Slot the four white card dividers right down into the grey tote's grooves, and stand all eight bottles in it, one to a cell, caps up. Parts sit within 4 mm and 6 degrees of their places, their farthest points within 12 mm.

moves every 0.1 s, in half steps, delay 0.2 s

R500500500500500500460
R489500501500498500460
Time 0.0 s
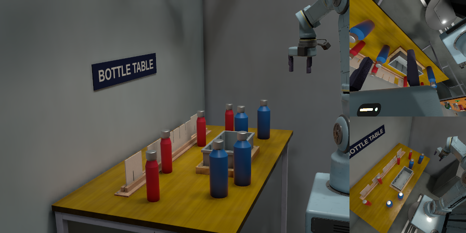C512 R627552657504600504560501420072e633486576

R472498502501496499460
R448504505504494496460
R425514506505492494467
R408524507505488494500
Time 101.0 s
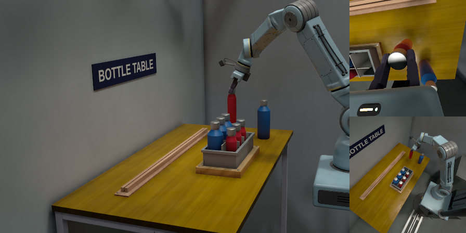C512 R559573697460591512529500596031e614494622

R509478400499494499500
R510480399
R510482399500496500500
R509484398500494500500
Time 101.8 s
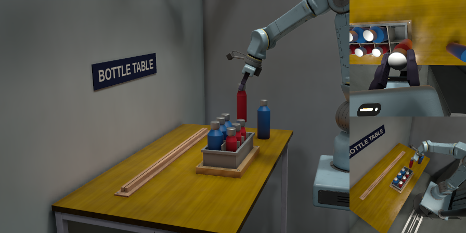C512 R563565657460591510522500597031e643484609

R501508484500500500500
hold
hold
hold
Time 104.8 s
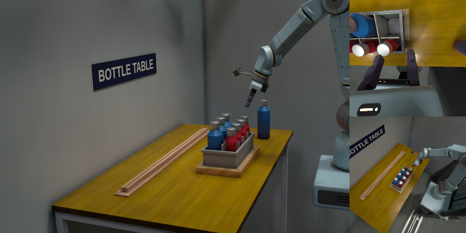C512 R572580664460591509524501597047e636486611

R546492592500506500500
R546494592500506500500e462512530
R548496591500506500500e460514536
R548498591500506500500
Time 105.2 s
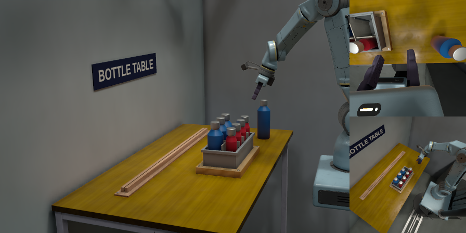C512 R582577683460591511527501596047e630487617

R546504587
R538510574501504499500
R527514551
R514516529
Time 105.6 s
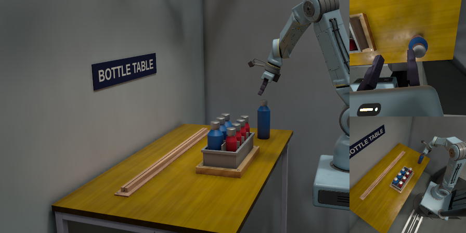C512 R592578702461591512531501595047e623492628

R506512511
R502504504
hold
R500500500
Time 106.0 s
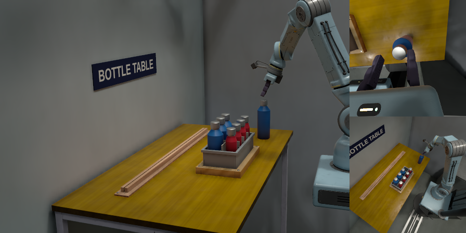C512 R595580708461591513532500595047e621493631

hold
hold
R500516497
R498532496
R497540495500502500500
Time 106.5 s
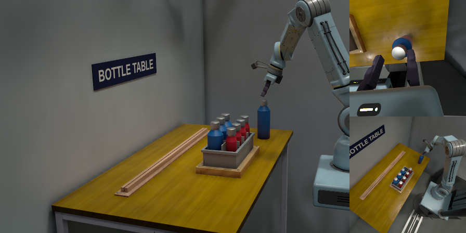C512 R595580708461591513532500595047e621493632

R497540492
R498532493
R498522496
R500510497
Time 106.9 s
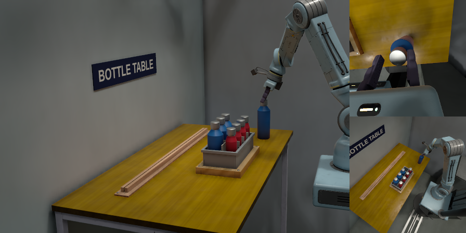C512 R594589706461591513533500595047e618495634

hold
hold
R500500500500500500460
R500500500500500500460
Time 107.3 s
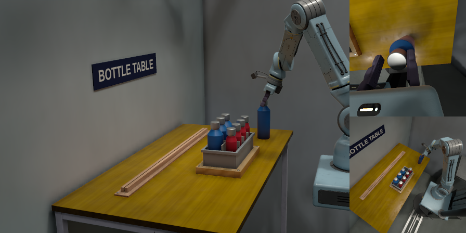C512 R594591706461591513533500595047e618496635

R500500500500500500460
R500500500500500500467
hold
hold
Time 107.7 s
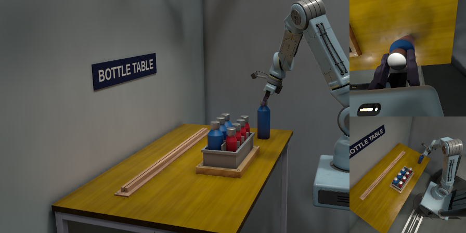C512 R594591706461591513533500595032e618496635

hold
hold
R494484497
R483468492500498500500
R461456481
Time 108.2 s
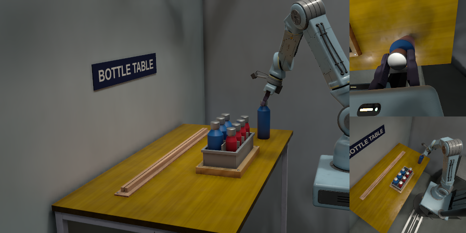C512 R594590706461591513532500595031e618495634

R439454469499496501500
R426456460
R420456458501496501500
R418458451501496501500
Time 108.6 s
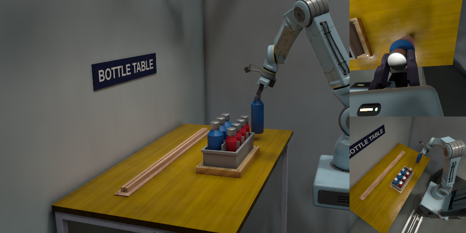C512 R583581700461591512530501595031e618493626

R422460446500496500500
R429460439500494500500
R437460433500494500500
R448460424
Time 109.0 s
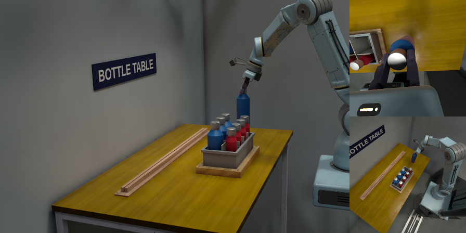C512 R566572689461591511527500596031e618491617

R457460416499496501500
R464460411499494501500
R471464410500494500500
R475474414500496500500
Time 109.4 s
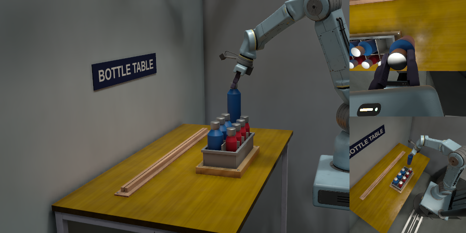C512 R556564671460591509524501597031e625488609

R479484422
R484498446499498501500
R491508468
R497508489499498499500
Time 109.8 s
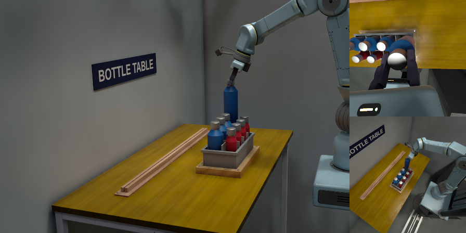C512 R551561655460591508521501598031e632486605

hold
R500500500500500500500
hold
hold
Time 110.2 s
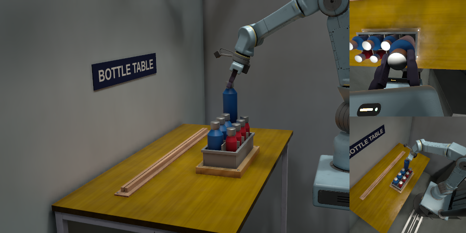C512 R551562654460591508521501598031e632486605

R500514500
R500532500
R500550500
R503562500
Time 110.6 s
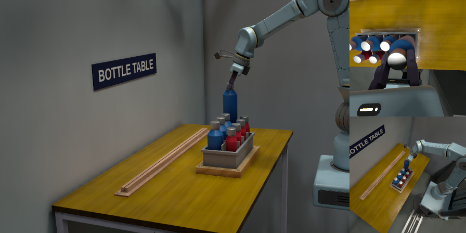C512 R551565654460591508521501598031e630487604

R501572499
R500576500
R501570501
R501558501
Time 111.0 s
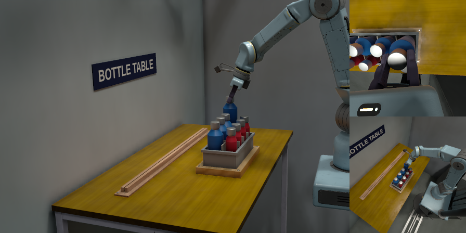C512 R551580653460591508521501598031e622489605

R503538500
R501522499500500500510
R501510499500500500508
hold
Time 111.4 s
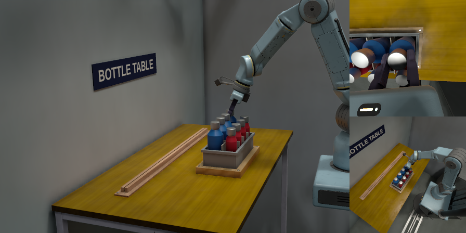C512 R551590653460591508521500598031e616491607

hold
hold
hold
hold
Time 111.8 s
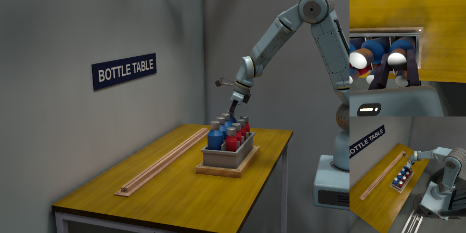C512 R551590654460591508521501598033e616491607

hold
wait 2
R500496503
R500488506
R500464506
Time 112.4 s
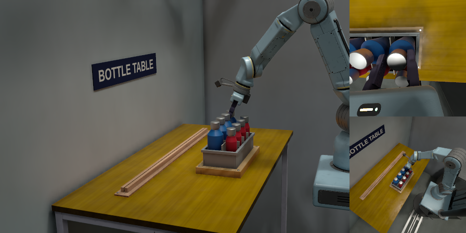C512 R551590654460591508521501598039e616491607

R500440497500498500507
R496426475500494500500
R492422455500490500500
R488432444500488500500
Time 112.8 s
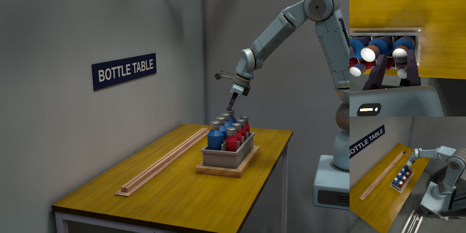C512 R551579652460591507519501598046e623488605

R488446444500486500500
R489462455500488500500
R493476469499492499500
R495490485
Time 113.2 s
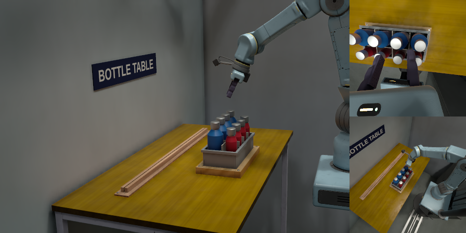C512 R548567641459591503509501600046e633486603

R500498494
hold
hold
hold
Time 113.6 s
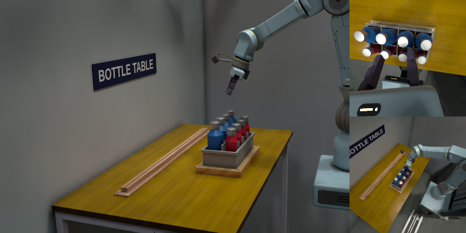C512 R548565639460592502508501600046e634486603

hold
hold
hold
hold
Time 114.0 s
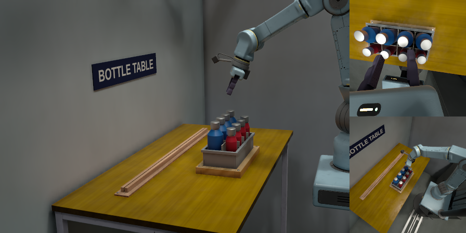C512 R548565639460592502508501600046e634486603

hold
hold
hold
hold
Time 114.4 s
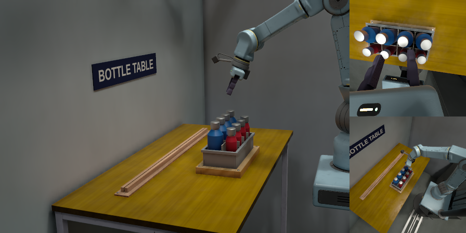C512 R548565639460592502508501600046e634486603

done
